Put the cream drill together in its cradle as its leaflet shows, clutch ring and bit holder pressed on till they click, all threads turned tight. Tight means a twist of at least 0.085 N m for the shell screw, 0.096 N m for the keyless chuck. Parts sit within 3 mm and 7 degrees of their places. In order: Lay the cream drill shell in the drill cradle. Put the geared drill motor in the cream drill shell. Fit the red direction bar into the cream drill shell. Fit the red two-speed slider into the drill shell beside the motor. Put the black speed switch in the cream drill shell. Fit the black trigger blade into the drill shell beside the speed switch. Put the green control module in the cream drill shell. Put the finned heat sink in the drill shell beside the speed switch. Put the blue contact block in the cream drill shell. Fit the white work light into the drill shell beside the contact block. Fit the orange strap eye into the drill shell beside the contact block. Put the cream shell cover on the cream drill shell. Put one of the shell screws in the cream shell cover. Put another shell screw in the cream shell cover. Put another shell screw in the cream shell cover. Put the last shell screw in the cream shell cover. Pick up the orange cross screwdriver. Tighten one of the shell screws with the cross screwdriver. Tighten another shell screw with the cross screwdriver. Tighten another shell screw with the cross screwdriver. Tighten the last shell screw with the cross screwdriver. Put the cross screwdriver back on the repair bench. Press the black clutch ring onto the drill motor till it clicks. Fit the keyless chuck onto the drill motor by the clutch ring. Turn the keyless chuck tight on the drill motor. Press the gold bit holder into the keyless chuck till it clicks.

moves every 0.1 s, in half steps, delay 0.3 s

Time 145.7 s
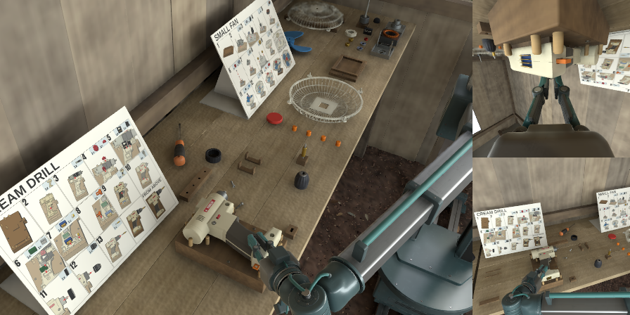C542 R523706404463529588408500461008e563686371

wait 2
R503496494
R504490489
R507480483
R507472483495502503505
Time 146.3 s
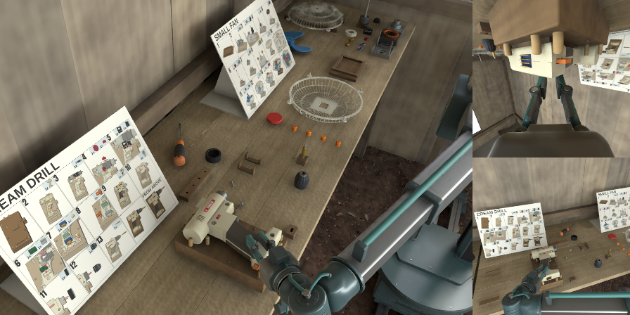C542 R523706404463529588408500461016e563686371

R503468505480504508500
R494470531461508515500
R486480564439516519500
R480490582425522522500
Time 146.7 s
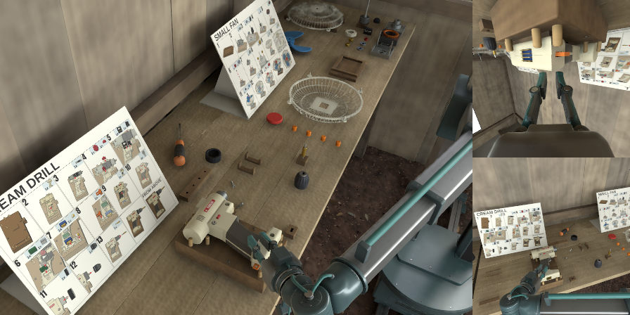C542 R524703402463530588408500461016e564684369

R479500592416530523500
R478504594414534522500
R478504594415540519500
R478504594416544515500
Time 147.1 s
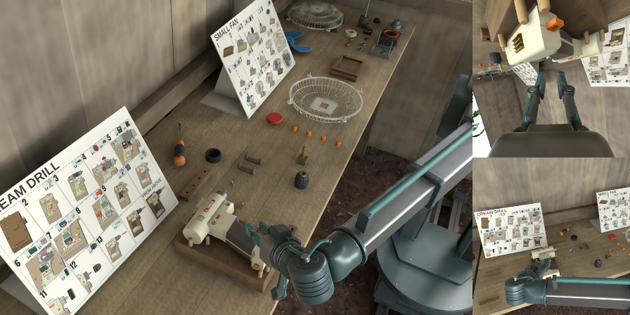C542 R523700410465549580406481471021e562671380

R478502594417548509500
R478504594418552505500
R478504594421556499500
R478510594424556494500
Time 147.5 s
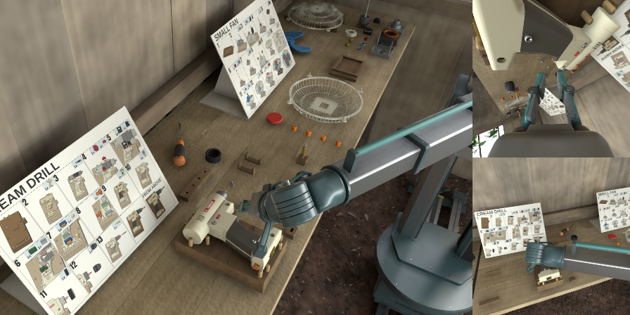C542 R519700423471575559406465499021e556657407

R479530588429556487500
R483556580436550484500
R487582559452538485500
R491592539469524490500
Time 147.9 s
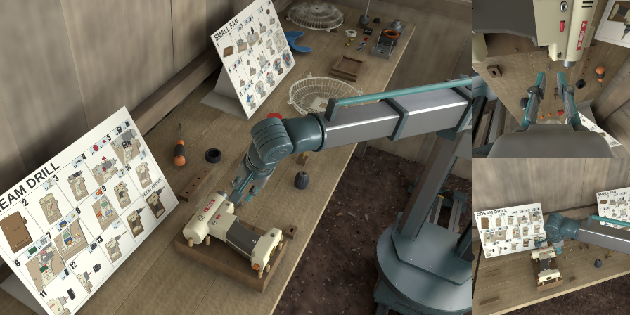C542 R516701440483596523415474545021e548649436

R497578518485512495500
R499554508
R500528502
R500512502
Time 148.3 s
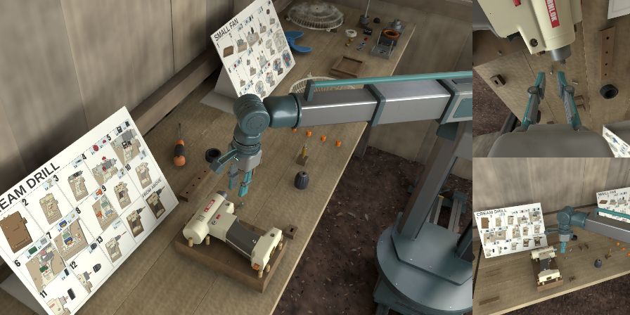C542 R513712451493600496427498569021e541656459

hold
hold
hold
hold
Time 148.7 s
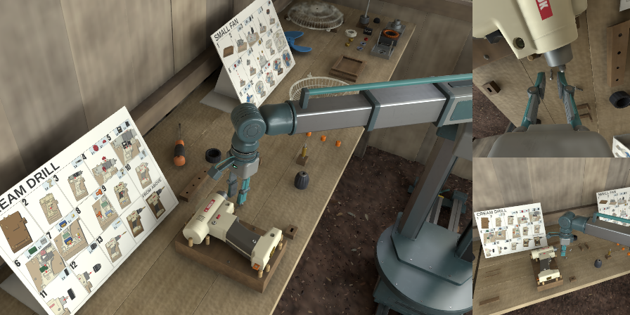C542 R513719452494600493429500570021e541663462

hold
R509504508497500504500
R515510515495500505500
R524524525490498508500
R525536527490496510500
R521544520
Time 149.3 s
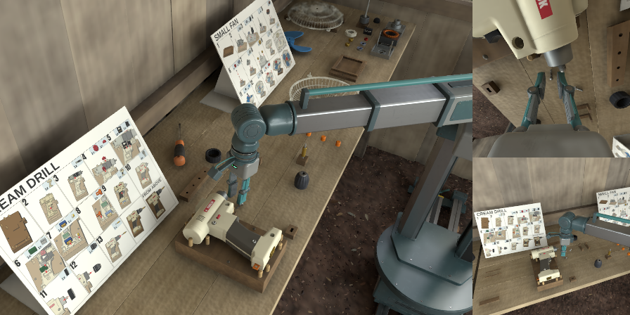C542 R513719452493600493429500570021e541663462

R512544512495498505500
R503534505
R500524502
R500512500
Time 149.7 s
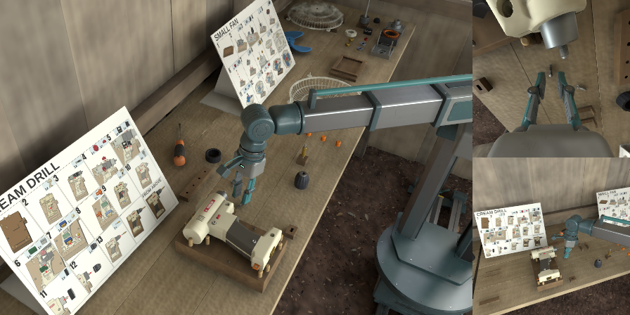C542 R517724456489599488428500569021e547667468

hold
hold
R500500500500500500479
hold
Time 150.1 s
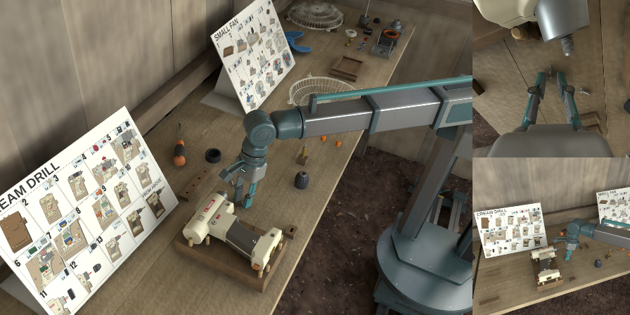C542 R517729456488598487427500569021e548672469

hold
hold
hold
hold
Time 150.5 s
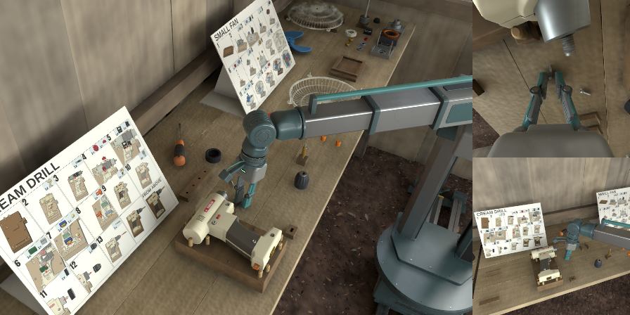C542 R517729456488598487427500569015e548672469

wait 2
R500492500
R500478500500502500500
R498444498496506497500
R497412495493512495500
R494386489480528486500
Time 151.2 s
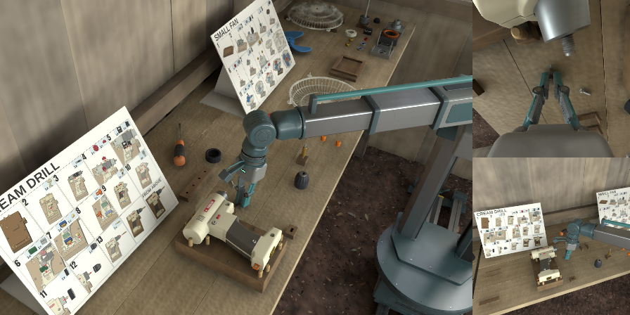C542 R517729456488598487427500569008e548672469

R491376484470544478500
R488390477462558466500
R484416475459566460500
R482448474458568453500
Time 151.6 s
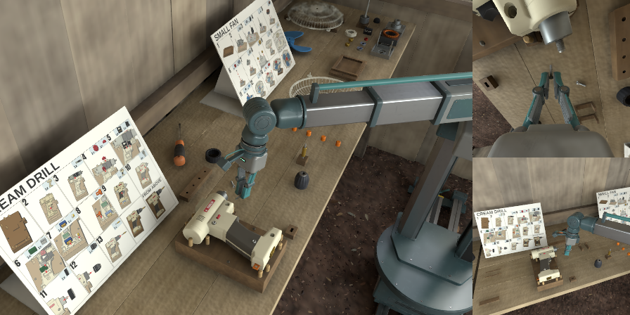C542 R517717456490598484432505573008e547662470

R482474474459568447500
R484490475460566444500
R484496475462564440500
R484498475465560436500
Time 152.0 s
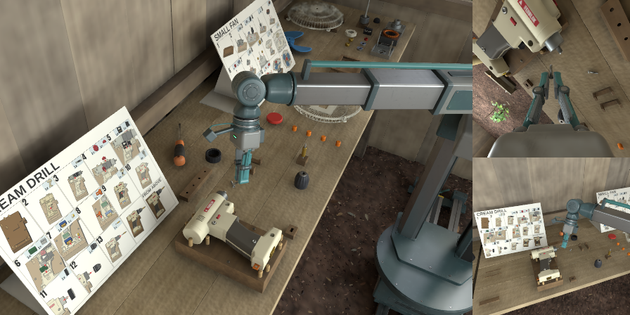C542 R515702452500594465464532587008e539651476

R483498472468558433500
R482496474471554427500
R482496474474552424500
R484496475476548420500
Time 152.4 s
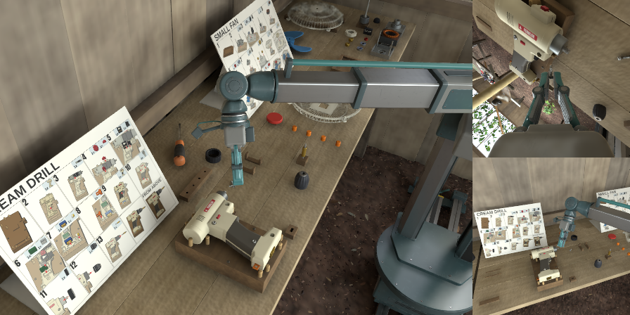C542 R512701448512582444510555583008e530655483

R484496477479544419500
R484496477481538417500
R484498477481534415500
R484502477483528415500
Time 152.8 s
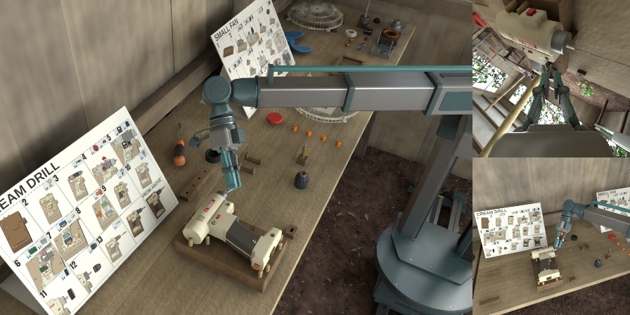C542 R510700443523565427555553565008e521663487

R486508479487524420500
R489512484490516437500
R492516490494510458500
R495512495496504477500
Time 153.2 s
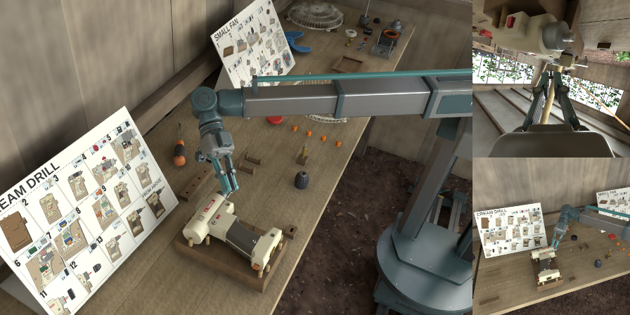C542 R507700440533543416585525546008e513674489

R498508498
hold
hold
hold
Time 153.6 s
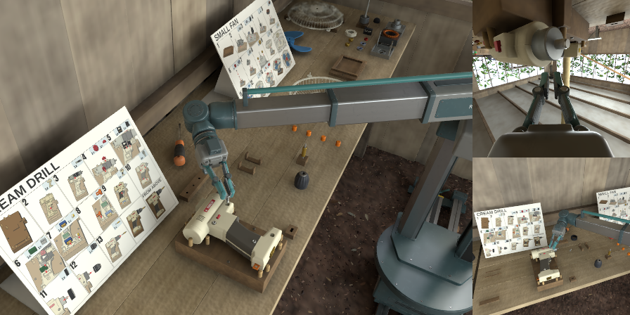C542 R505702438537529412592501539008e509683490

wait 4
R500502502
R500504502
R499508504
R499512504
R499514504
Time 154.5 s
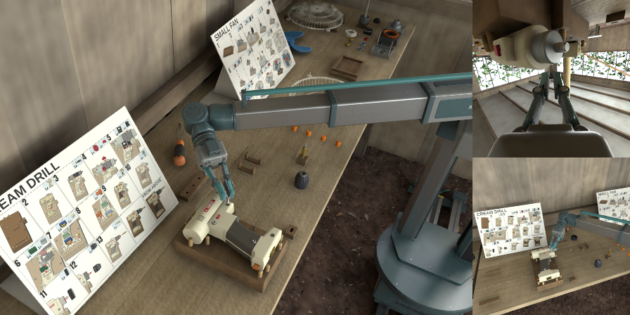C542 R505702437538528412592500539008e509684490

R500516502
R500514500
R500510500
R500506500
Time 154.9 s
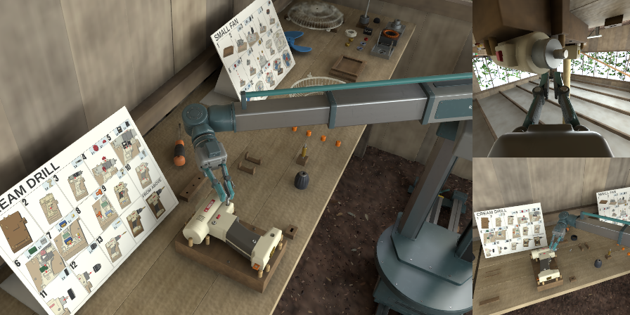C542 R505704438538528412592500539008e509685490

hold
hold
hold
R500500500502500500510
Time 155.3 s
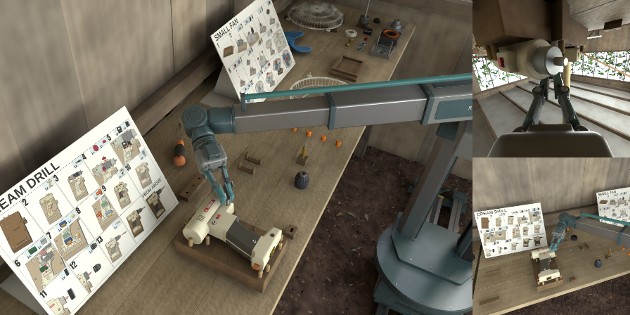C542 R505706438538528412592500539008e509687490

R500500500502500500508
hold
hold
hold
hold
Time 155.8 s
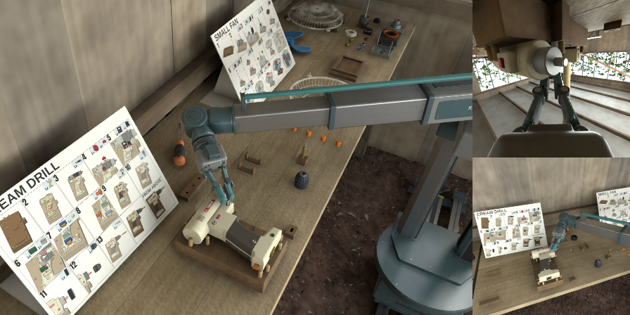C542 R505706438537529412592500539011e509687490

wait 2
R497494506
R495488513
R492478521502500502500
R492470529506500503505
R497470540524500511500
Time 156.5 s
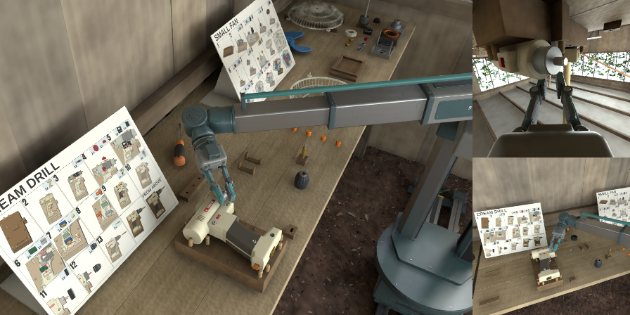C542 R505705438537529412592500539016e509687490

R504474552544500516500
R510484565566502527500
R514494576580502531500
R514504586589502535500
